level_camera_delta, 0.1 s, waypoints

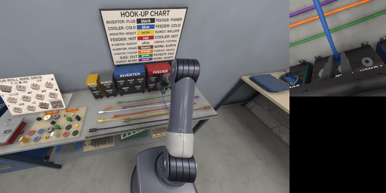R 154 641 670, -7 91 41, -98 0 -17, 16. Base. Head -8 48. Camera 718, 0 74 67, 100 0 0

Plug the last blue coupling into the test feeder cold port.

R496501513499500500485 B500500500 E501500
